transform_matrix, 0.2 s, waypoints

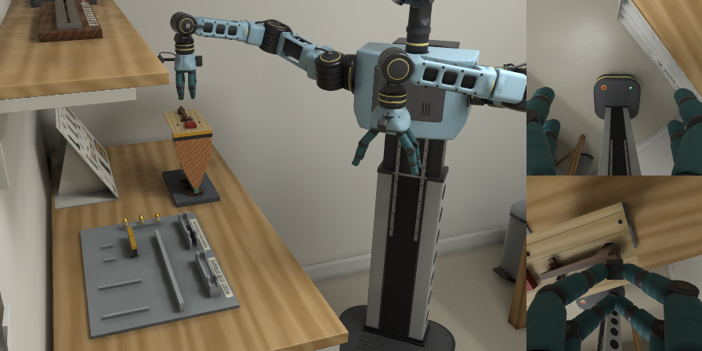R 157 -689 300, 1 -1 -100, -90 -43 0, 9, tips 19 -12 131, 19 14 130, -19 5 130, -19 -4 130. L 474 28 311, 0 0 -100, 0 -100 0, 112, tips 19 66 131, 19 -66 131, -19 -66 131, -19 66 131. Base. Camera 1681 273 822, -83 -38 -41, -41 91 -1
right matrix: 0.428 -0.904 0.009 0.157 -0.904 -0.428 -0.007 -0.689 0.010 -0.005 -1.000 0.300; gripper: 0.009; thumb: 0.019 -0.012 0.131; index: 0.019 0.014 0.130; middle: -0.019 0.005 0.130; ring: -0.019 -0.004 0.130
left matrix: 1.000 0.000 -0.002 0.474 0.000 -1.000 0.001 0.028 -0.002 -0.001 -1.000 0.311; gripper: 0.112; thumb: 0.019 0.066 0.131; index: 0.019 -0.066 0.131; middle: -0.019 -0.066 0.131; ring: -0.019 0.066 0.131
base: 0.000 0.000 0.000

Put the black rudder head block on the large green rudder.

right matrix: 0.482 -0.876 0.012 0.150 -0.876 -0.482 -0.017 -0.699 0.021 -0.002 -1.000 0.297; gripper: 0.000; thumb: 0.019 0.006 0.122; index: 0.019 -0.018 0.109; middle: -0.019 -0.022 0.111; ring: -0.019 0.024 0.111
left matrix: 1.000 0.000 -0.003 0.474 0.000 -1.000 0.002 0.029 -0.003 -0.002 -1.000 0.311
